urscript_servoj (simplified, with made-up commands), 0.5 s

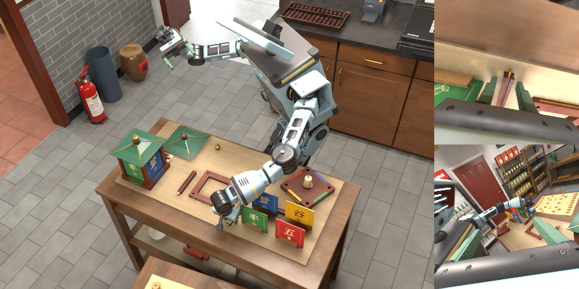R joints 89 35 -22 92 -54 83 -17, 476 -149 479, -10 98 -18, 96 5 -28, 110. L joints 99 46 -92 49 -80 88 37, 550 456 28, -21 -15 -97, 58 -81 0, 40. Torso joints 454. Base. Camera 911 1457 1609, -23 -66 -72, -91 41 -9
right: servoj([1.5572, 0.6144, -0.3782, 1.6086, -0.9410, 1.4475, -0.2886])
right: rq_move(0)
left: servoj([1.7254, 0.8054, -1.6141, 0.8545, -1.3939, 1.5357, 0.6521])
left: rq_move(161)
set_torso([0.454])
set_base([0.000, 0.000, 0.0000])

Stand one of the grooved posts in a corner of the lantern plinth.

left: rq_move(254)
